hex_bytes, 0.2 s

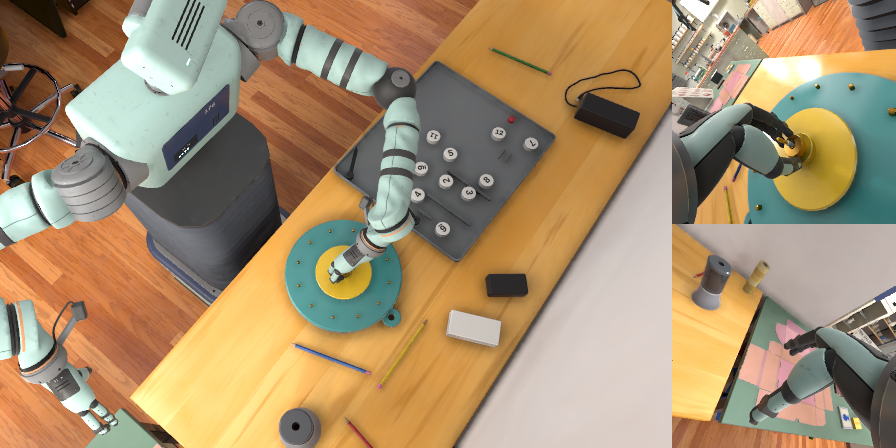R -387 936 83, 1 100 0, 54 -1 -84, 81, tips 13 -10 103, 18 89 104, 3 90 105. L 28 1140 369, 0 100 0, 80 0 59, 24, tips 10 -21 104, 20 -60 106, 5 -55 105. Base. Camera 1198, 1 92 39, 100 -1 0

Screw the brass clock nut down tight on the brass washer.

8008008008008008000008008008008008008008008008008008008008008008008F28098218028017FB7FA8007BA804800800800
